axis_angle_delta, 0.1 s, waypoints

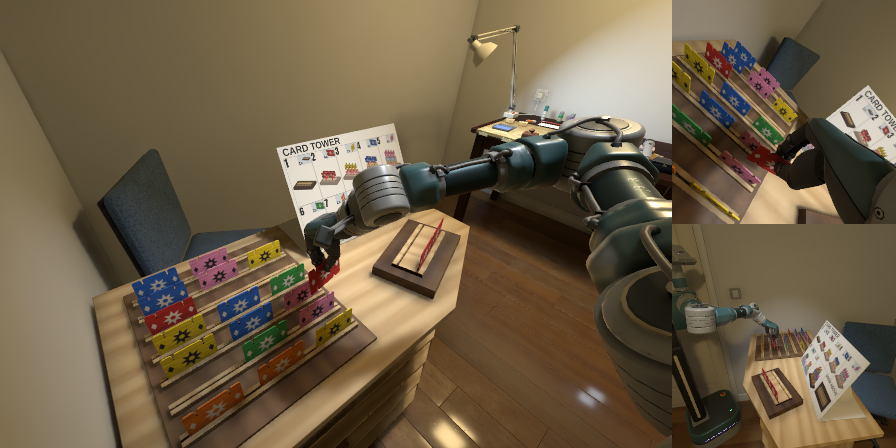R 431 -389 138, 0 -5 -100, 93 -36 2, 0, tips 15 39 124, 24 51 125, 7 52 125, -10 43 56, -22 41 51. Base. Camera 253 30 544, 29 -78 -56, -93 -36 2

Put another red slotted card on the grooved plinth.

position: -1.3 -2.6 -0.1; rotation: 0.32 -0.06 -0.94 2.2; gripper: 0.0; thumb: 0.1 1.2 -0.4; index: -0.2 -0.6 -0.2; middle: -0.1 -0.4 -0.2; ring: 0.0 0.0 0.0; little: 0.0 0.0 0.0
base: 0.0 0.0 0.0
